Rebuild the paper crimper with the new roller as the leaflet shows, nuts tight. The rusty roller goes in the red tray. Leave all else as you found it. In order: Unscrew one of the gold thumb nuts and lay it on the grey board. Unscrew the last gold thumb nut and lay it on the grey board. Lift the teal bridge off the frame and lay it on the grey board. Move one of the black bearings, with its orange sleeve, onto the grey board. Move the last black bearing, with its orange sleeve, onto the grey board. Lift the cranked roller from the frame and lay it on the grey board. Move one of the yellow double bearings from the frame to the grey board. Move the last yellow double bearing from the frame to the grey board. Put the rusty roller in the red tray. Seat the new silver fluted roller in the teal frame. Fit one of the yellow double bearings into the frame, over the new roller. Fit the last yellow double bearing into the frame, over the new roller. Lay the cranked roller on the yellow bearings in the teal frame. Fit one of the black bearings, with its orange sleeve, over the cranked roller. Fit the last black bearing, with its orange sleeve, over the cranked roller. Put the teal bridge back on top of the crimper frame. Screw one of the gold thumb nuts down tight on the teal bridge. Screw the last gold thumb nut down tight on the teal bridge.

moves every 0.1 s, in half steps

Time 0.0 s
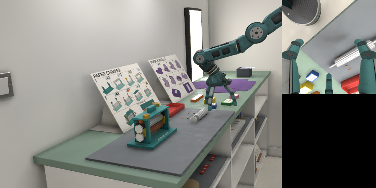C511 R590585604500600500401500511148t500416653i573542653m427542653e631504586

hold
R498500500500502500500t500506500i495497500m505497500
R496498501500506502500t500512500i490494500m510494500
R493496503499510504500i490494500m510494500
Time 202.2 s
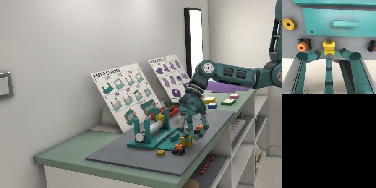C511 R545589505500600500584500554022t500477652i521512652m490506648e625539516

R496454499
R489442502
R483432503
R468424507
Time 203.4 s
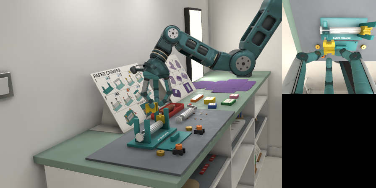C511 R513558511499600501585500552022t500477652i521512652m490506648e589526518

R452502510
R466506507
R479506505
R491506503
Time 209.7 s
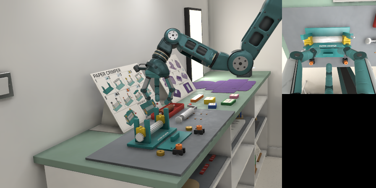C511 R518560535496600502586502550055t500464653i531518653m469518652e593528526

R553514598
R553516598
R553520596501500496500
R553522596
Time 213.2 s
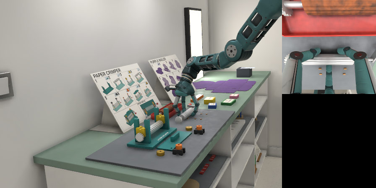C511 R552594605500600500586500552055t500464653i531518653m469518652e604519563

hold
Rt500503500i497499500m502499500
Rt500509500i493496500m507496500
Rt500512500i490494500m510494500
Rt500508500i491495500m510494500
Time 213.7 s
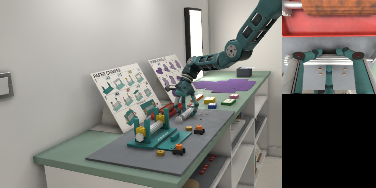C511 R552594606500600500586500552042t500472653i525515653m474515652e604519563

Rt500506500i495497500m499500500
Rt500503499i497498499m504498499
Rt500508497i491495496m510494496
Rt500511495i486492493m517490493
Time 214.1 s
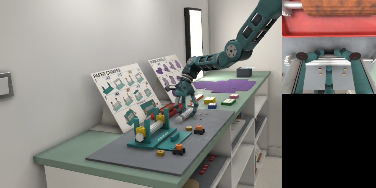C511 R552595606500600500586500552035t500476652i521512652m474515653e604519563

Rt500508496i490494495m514492494
Rt500508497i490494496m515491494
Ri491495496
Rm516491494
Rt500507497i491495495
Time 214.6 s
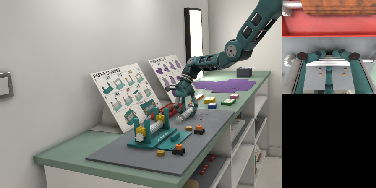C511 R552595606500600500586500552031t500480651i518510651m474515653e604519563

Rt500508497i490494495m517490493
hold
R500496500
Ri490494495
Rm518489492
Rt500508496
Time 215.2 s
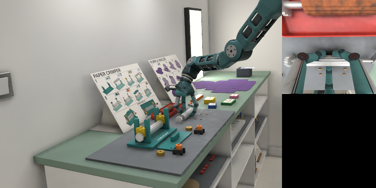C511 R552595606500600500586500552030t500481651i517510651m474515653e604519563

Ri489494495m519489492
hold
R500492498t500508496i489494494m520489491
R500482498t500508496i489494494
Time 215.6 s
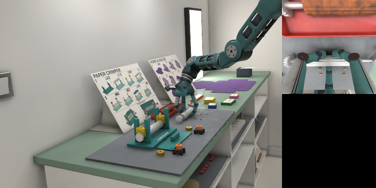C511 R552594606500600500586500552029t500481650i516509650m474515653e604520562

R500470498
R499458496
R494444487
R485434477
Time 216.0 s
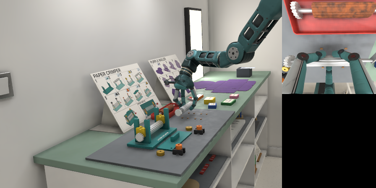C511 R551584604500600500586500552028t500482650i516509650m474515653e605522560

R476430462
R466430446
R456434432
R452444421
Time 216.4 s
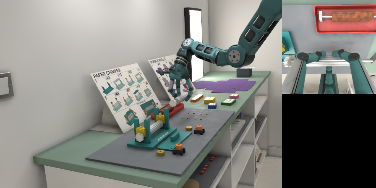C511 R543571592500600500586500552028t500482650i516509650m474515653e603524554

R447454416
R445462412
R445470412
R444474410
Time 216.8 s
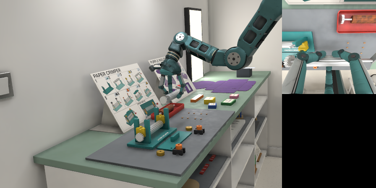C511 R532564574500600500586500552028t500482650i516509650m474515653e599526546

R442478407
R442482407
R444488410
R443490412
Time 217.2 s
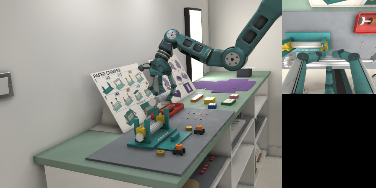C511 R520561555500600500586500552028t500482650i516509650m474515653e593525539

R449494417
R454496424
R462498437
R468500450
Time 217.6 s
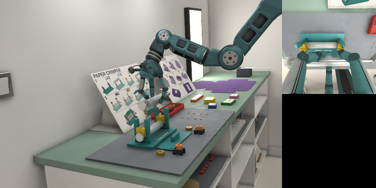C511 R512561542500600500586500552028t500482650i516509650m474515653e587523532

R478504462
R484504473
R490502486
R497500495
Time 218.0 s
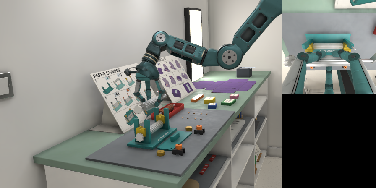C511 R508562536500600500586500552028t500482650i516509650m474515653e585522530

hold
hold
hold
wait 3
R500504500
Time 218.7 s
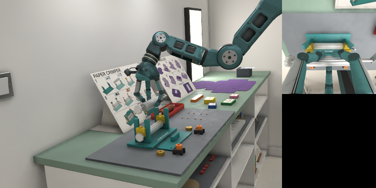C511 R508562536500600500586500552028t500482650i516509650m474515653e585522530

R500512500
R500522500
R500530500
R500538500
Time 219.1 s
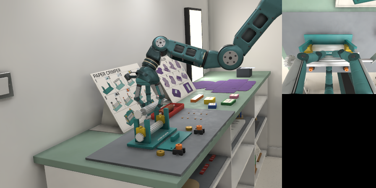C511 R508568536500600500586500552028t500482650i516509650m474515653e586523529

R502544500
R502542500
R502538500
R500530500500500500500
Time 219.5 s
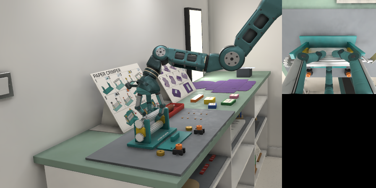C511 R508576536500600500586500552028t500482650i516509650m474515653e587524529

R500522500
R500514500
R500510498
R502506498
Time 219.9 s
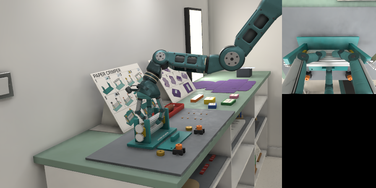C511 R508580536500600500586500552028t500482650i516509650m474515653e587524529

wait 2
R502502500t500506498i491495496m519489492
R502500500500498500500t500498500i500500499m511494496
Rt500489502i509505502m502499499
Rt500487502i512507502m498501499
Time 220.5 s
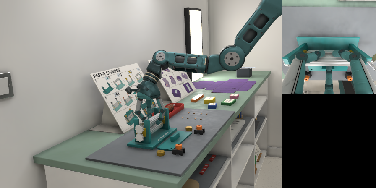C511 R508580536500600500585500553035t500476651i520511651m473515653e587524529

Rt500487502i513507503
R500500500t500493501
Rt500498500i503502501
Ri499500500
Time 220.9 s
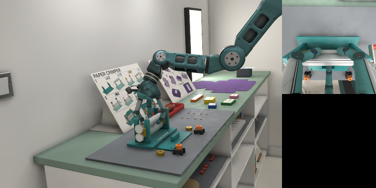C511 R508580536500600500585500553050t500467653i529517653m472516652e587524529

R498502500t500501500
hold
hold
hold
hold
